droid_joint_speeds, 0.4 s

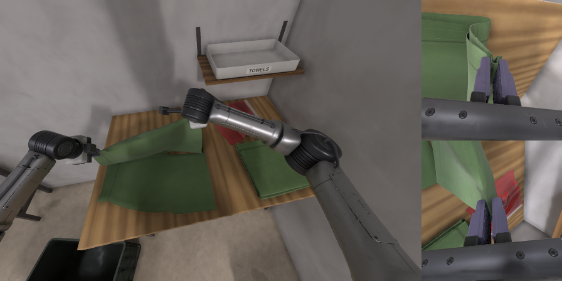R joints 78 18 -69 91 43 -91 -27, 646 -37 269, 62 1 -79, 79 0 62, 7. L joints 58 50 -53 84 58 -77 -63, 648 392 145, 43 0 -90, 90 1 43, 9. Torso joints 283. Base. Camera 233 -14 664, 59 -11 -80, -19 -98 0

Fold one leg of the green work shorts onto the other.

[0.00, 0.00, 0.00, 0.00, 0.00, 0.00, 0.00, 0.93, 0.00, 0.00, 0.00, 0.00, 0.00, 0.00, 0.00, 0.95, 0.000, 0.000, 0.000, 0.000]
